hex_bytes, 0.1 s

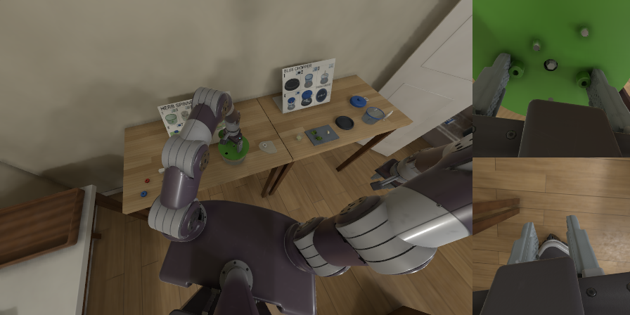R 544 556 225, 29 94 18, 54 -1 -84, 34. L -20 746 521, 0 100 -1, 74 0 -68, 87. Base. Camera 871, 0 86 51, 100 0 0

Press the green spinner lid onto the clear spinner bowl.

800800800800800800A408018008198008008002F9800800800
